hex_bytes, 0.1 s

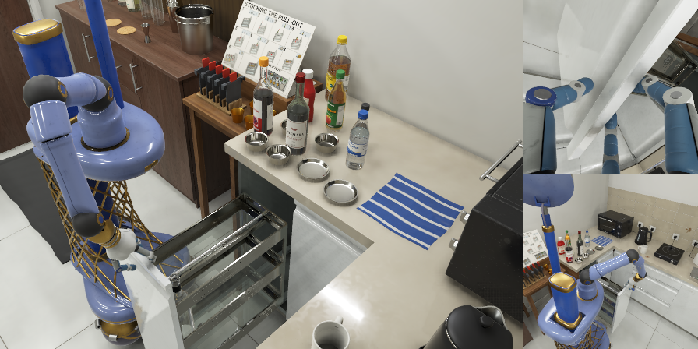R -349 1056 870, 31 90 30, 65 -43 62, 51, tips 0 -33 147, 29 17 147, -30 17 147. Base. Camera 1480, 0 65 76, 100 -1 0

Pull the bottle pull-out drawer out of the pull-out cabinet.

7FB8037EF800800800A77800800800800800800800800800800800800
